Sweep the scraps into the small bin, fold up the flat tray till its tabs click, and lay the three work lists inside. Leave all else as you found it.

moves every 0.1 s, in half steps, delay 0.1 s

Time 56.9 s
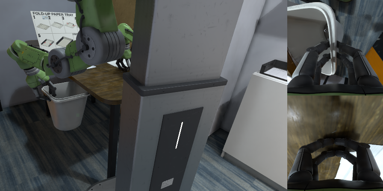C526 R482607556508599511417500556000t519492630i518506630m482507632r482494632e520545485 L396621464525594524432535435000t518504645i518491646m482493646r482505646e444553407

Rt500506496i500490494m500488492r500512492
Rt500512491i500480485m500478483r500522483
R503504497t500517486i500473477m500471475r500529475
R503506497
R497506487m500472476r500528476
R485506471i500474479
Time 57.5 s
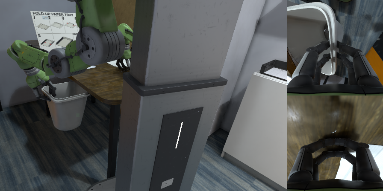C526 R482608556507599511417500556000t519494629i518504629m482505630r482495630e520545485 L396621464525594524432535435000t518504645i518491646m482493646r482505646e444553407

R472506450494500502500
R462508435490500506500
R455508427487500509500
R450508421487498509500
R450508419487498506500
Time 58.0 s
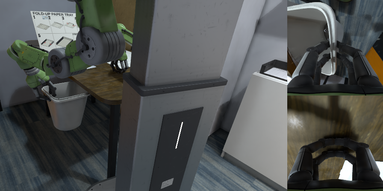C526 R472608542502600505417499556000t519494629i518504629m482505630r482495630e520546480 L396621464525594524432535435000t518504645i518491646m482493646r482505646e444553407

R450506419
R449506417
R448506416
R449508417
R449508417
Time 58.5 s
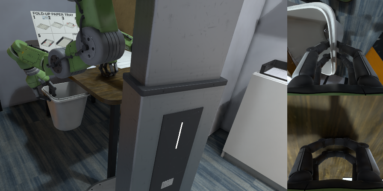C526 R458608521500600501417500555000t519494629i518504629m482505630r482495630e517546471 L396621464525594524432534435000t518504645i518491646m482493646r482505646e444553407

R449508417
R452508417
R452508417
R453508419
R454508423
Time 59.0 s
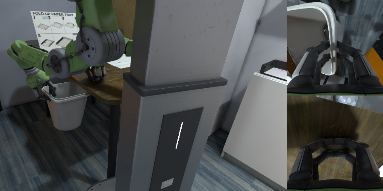C526 R444608500500600501417500555000t519494629i518504629m482505630r482495630e512545463 L396621464525594524432534435000t518504645i518491646m482493646r482505646e444553407

R457508426
R458508430
R462508435
R471496446
R484474466
